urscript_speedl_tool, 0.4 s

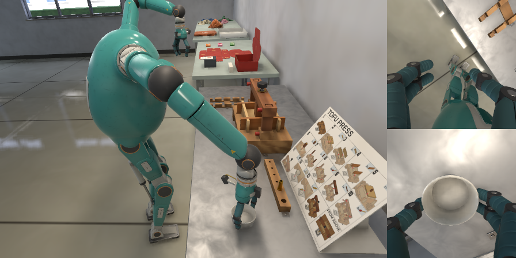R 135 646 537, 2 100 1, 55 -1 84, 73, tips 0 -48 146, 12 43 147, -12 41 146. L -87 348 1519, 0 100 1, 71 0 -70, 56, tips 0 37 146, 12 -36 147, -12 -36 146. Base. Camera 1418, -2 51 86, 100 5 0

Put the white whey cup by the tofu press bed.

speedl(in_tool([0.000, 0.000, -0.004, 0.00, 0.00, 0.00]), a=5) # right
rq_move(141) # right
set_thumb([0.000, 0.013, -0.002]) # right
set_index([0.000, -0.020, -0.001]) # right
set_middle([0.000, -0.020, -0.001]) # right
speedl(in_tool([0.000, 0.000, 0.000, 0.00, 0.00, 0.00]), a=5) # left
rq_move(141) # left
set_thumb([0.000, 0.000, 0.000]) # left
set_index([0.000, 0.000, 0.000]) # left
set_middle([0.000, 0.000, 0.000]) # left
set_base([0.000, 0.000, 0.000])
